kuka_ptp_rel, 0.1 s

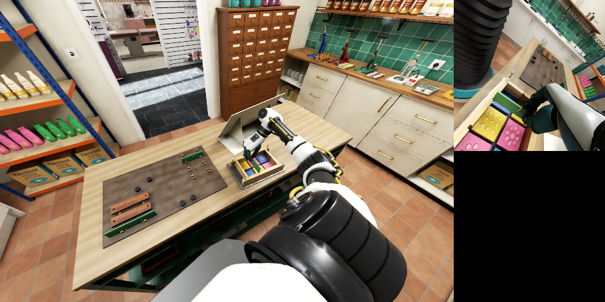R joints 16 56 74 92 -96 -87, 378 -495 93, 0 2 -100, 22 97 2, 0, tips 15 38 124, 24 53 125, 7 53 125, -10 43 56, -22 41 51. Torso joints 429. Base. Head -40 46. Camera 54 -58 693, 53 -45 -72, -64 -77 0

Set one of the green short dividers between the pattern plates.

PTP_REL {A1 0.05, A2 -0.11, A3 -0.23, A4 -0.14, A5 -0.01, A6 -0.20}
